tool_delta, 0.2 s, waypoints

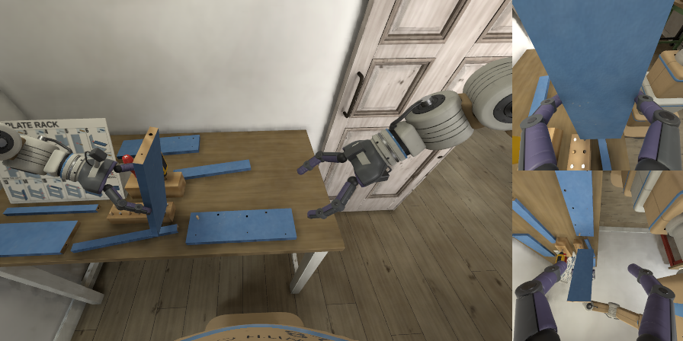R 109 352 258, -71 70 -3, 4 0 -100, 94, tips 0 -56 146, 0 55 146. L -267 433 318, 83 55 4, 5 1 -100, 103, tips 0 61 146, 0 -58 146. Base. Camera 671, 0 75 66, 100 0 0

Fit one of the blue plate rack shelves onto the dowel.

R500500501500500500501t500500500i500500501 L510495543500521500485t500454496i500568482 B500501500
